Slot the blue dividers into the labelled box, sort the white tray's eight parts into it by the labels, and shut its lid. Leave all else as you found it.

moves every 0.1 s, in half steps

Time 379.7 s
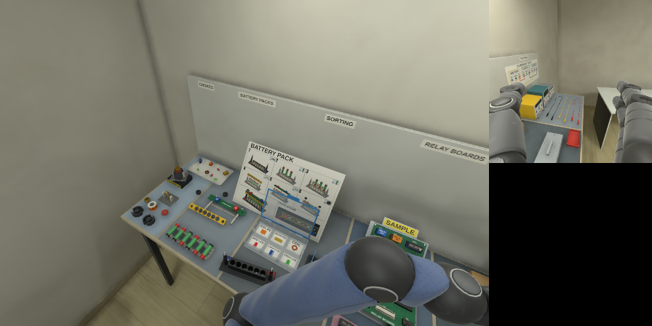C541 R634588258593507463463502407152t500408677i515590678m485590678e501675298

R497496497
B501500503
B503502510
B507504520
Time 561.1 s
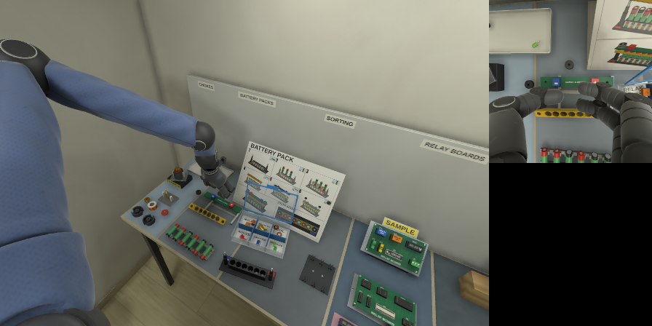C541 R473680421507595531586510449019t500478658i515520660m485520660e377540376

R485496536498444482500
R486496537500444483500
R491496535500444483500
R493498538498444482500
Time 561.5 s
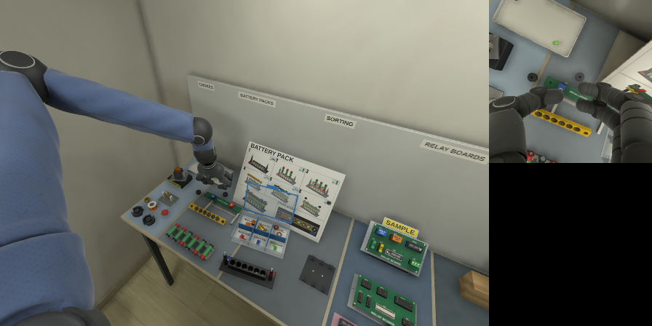C541 R470680429507595532599499484019t500478658i515520660m485520660e373545376

R495498540498444482500e494530511
R495498540498444482500
R495496540500444483500
R493496541497444483500
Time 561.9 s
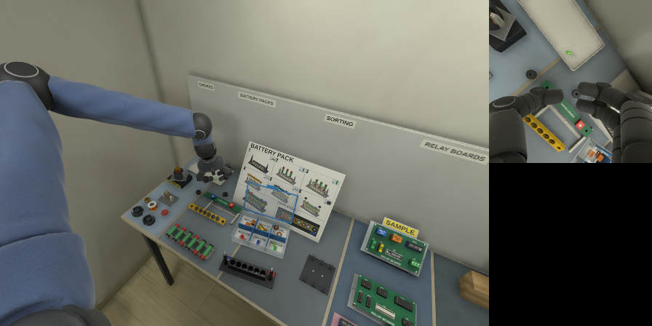C541 R469680438506594533595485526019t500478658i515520660m485520660e371552378

R496496544493444485500
R496498544486446486500e519532521
R498500545480448489500e529530525
R495502545474448492500e540532531
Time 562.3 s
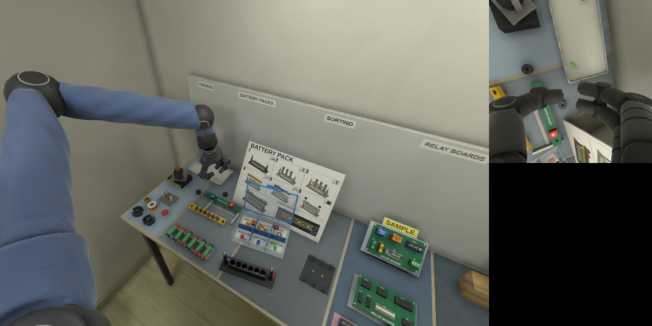C541 R467680449504597525571480568019t500478658i515520660m485520660e373558382

R496508544470450496500
R496514544469452500500
R498522540466452503500e592522543
R498532534466452506500e612510543
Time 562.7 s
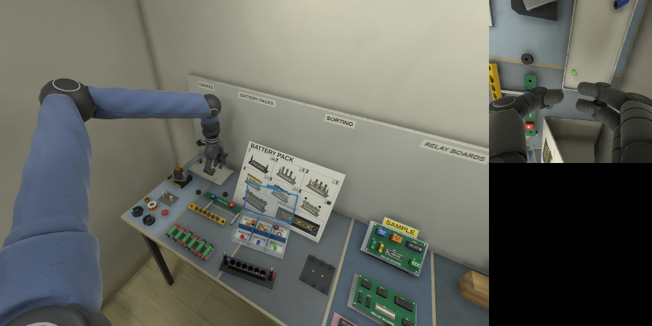C541 R466684457501600505544495590019t500478658i515520660m485520660e387563389

R497538525473454507500e609508537
R497544514480458509500e582530530
R497534506490470507500e551538522
hold
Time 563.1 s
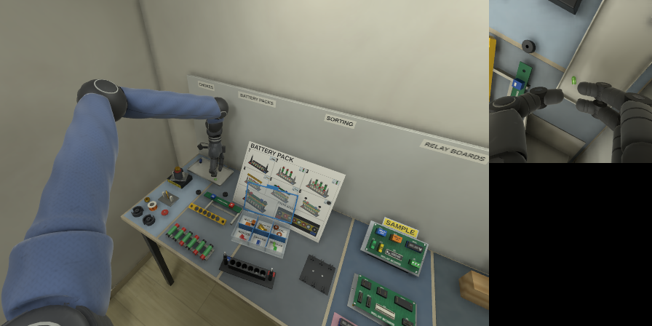C541 R466694462498599484511516598019t500478658i515520660m485520660e402567395

hold
R499494496
R500496497500500500500
hold
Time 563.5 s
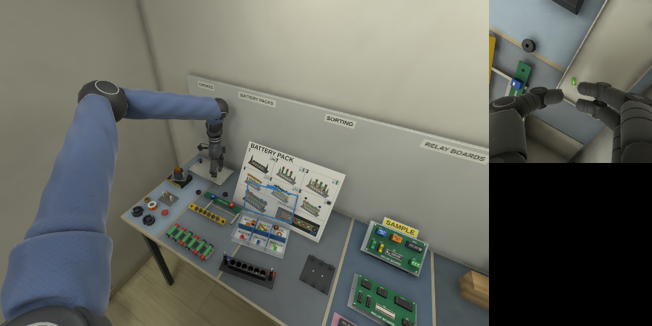C541 R466694462498599484510516598019t500478658i515520660m485520660e402567395

R501502499500498500500
R499518496500490500500t500502500i500499500m500498499
R496532496500484500500t500504501i500497501m500497500
R496536496500484500500t500502500i500499500m500498499
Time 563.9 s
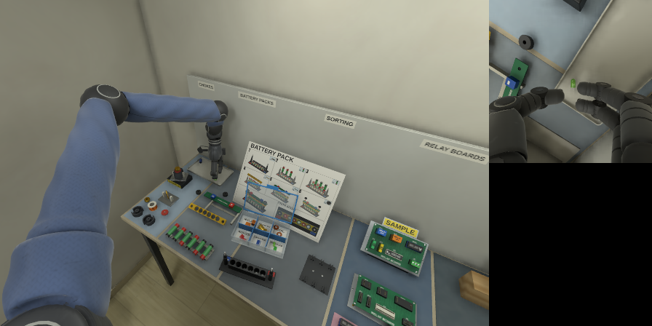C541 R465698462499599484503516599017t500480658i515519660m485519660e401571396

R499534496500488500500t500503499i500498499m500498499
R500528497t500500499i500499500m500499500
R500522500t500502499i500498499m500498499
R499512507t500500501i500499500m500500501
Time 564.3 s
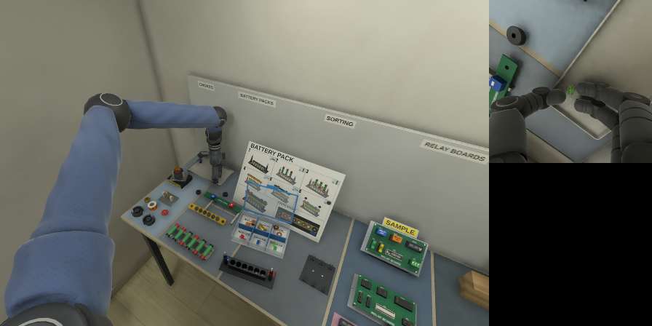C541 R465705462500599483498517599013t500482658i515517660m485517659e401577397

R500506511t500502500i500498500m500499500
R501500507t500499501i500501501m500501501
hold
Rm500503502
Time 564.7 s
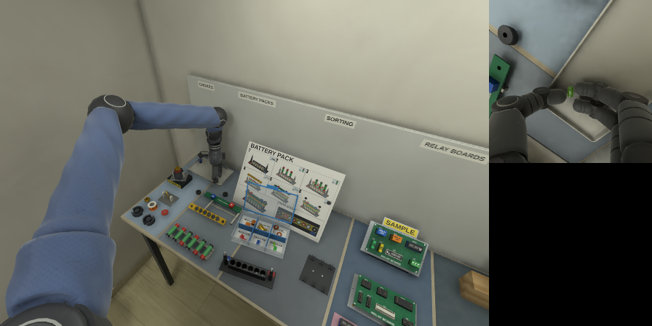C541 R465706465500599484498516599010t500482658i515515659m485515659e402578397

Ri500503502
Rt500505500i500497502m500497502
Ri500497501
Rt500505500i500496501m500496501
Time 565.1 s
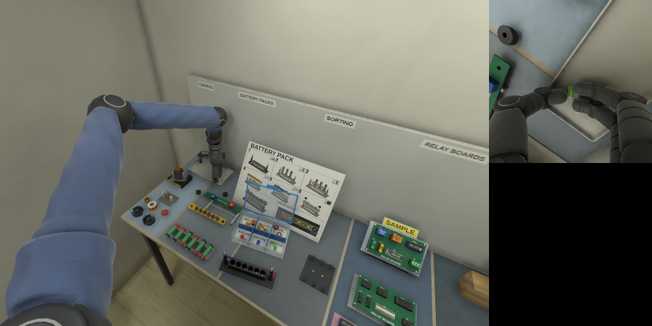C541 R465706465500599484498516599006t500485659i515513660m485513660e402578397

Rt500504500i500495500m500495500
R500500494t500504500m500496500
Rt500500499i500500499m500501500
Rt500501498i500499499m500500499
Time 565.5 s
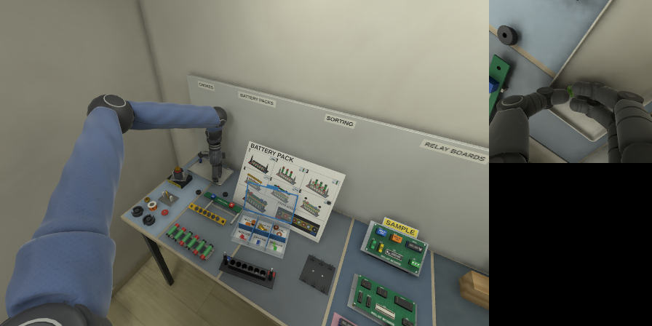C541 R465706465500599484498516599001t500487659i515511660m485510660e402578397

Rt500502498i500498499m500499499
hold
hold
hold
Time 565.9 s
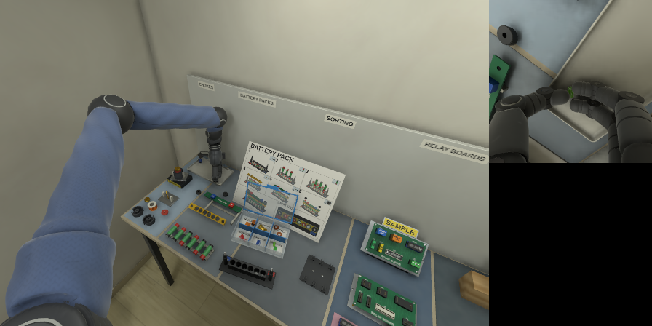C541 R465706465500599484498516599001t500487658i515511659m485510659e402578397

R501492496
R501484496
R501472496i500497499
R500462497e511484500
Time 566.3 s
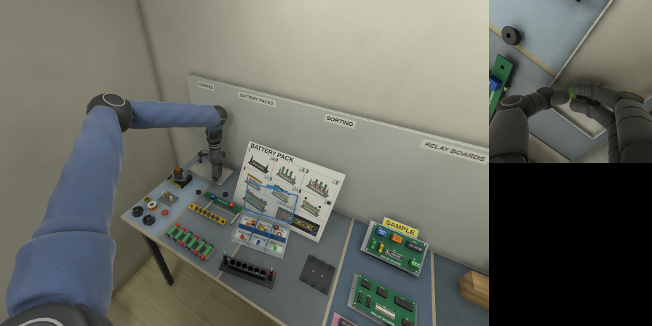C541 R465704465500599484498516599001t500487658i515511660m485510659e402577397

R497456497i500497498e513476498
R499456496t500501500
R501472496500500500500
R500488497i500498499
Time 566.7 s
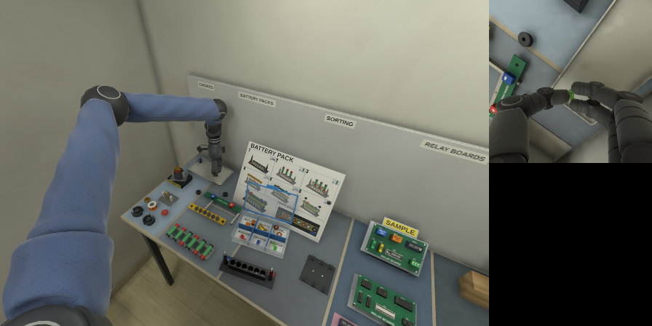C541 R465696464500599484498516599000t500488658i515510660m485510659e402571396

hold
Rm500498500
Rt500502500
Rt500501500m500499500
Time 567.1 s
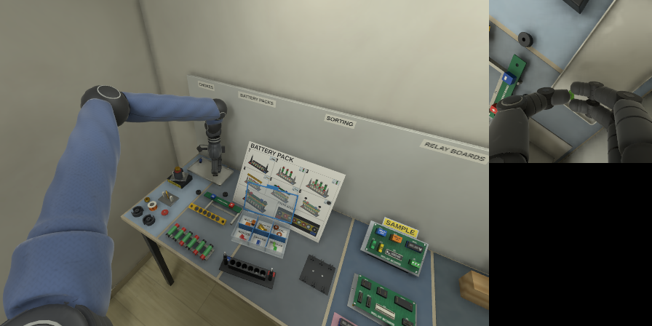C541 R465696465500599484498516599000t500488658i515509659m485509659e402571396

hold
R500496494t500501499i500499500
Rm500499499
hold
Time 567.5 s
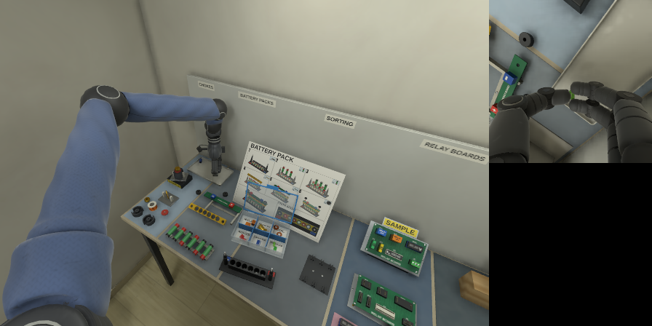C541 R465696464500599484498516599000t500489658i515509659m485509660e401571396

hold
R500466492510506498500m500499500
R503438483523514497500
R501430465535518495500t500502500
